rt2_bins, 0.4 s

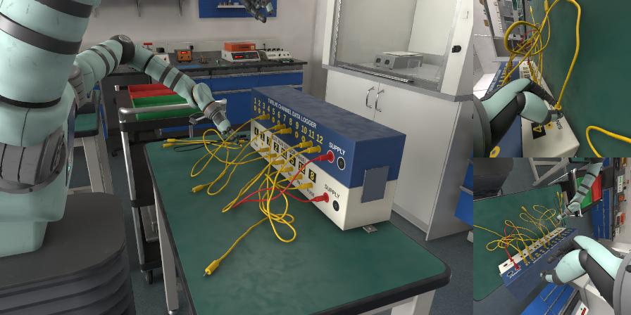R 503 -98 452, 46 -38 -80, 0 90 -43, 9, tips 13 24 104, 13 54 105, 5 37 63. L 591 308 47, 64 -2 -76, 3 100 0, 2, tips 13 -29 105, 14 -50 106, 6 -38 53. Base. Camera 218 -733 458, 31 87 -39, 94 -34 -1

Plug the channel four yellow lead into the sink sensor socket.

0 128 128 128 128 128 128 227 128 128 128 128 128 128 128 128 128 133 120 133 120 129 134 255 128 128 128 127 127 128 128 128 128 128 128 128
